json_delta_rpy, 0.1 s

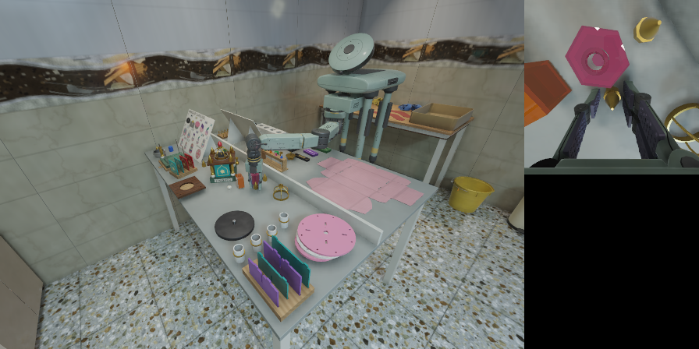R 890 27 22, 0 0 -100, -71 71 0, 35. Base. Camera 1433 839 663, -51 -70 -51, -79 61 -4

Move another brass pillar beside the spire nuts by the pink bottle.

{"arm": {"grip": 0.32}}
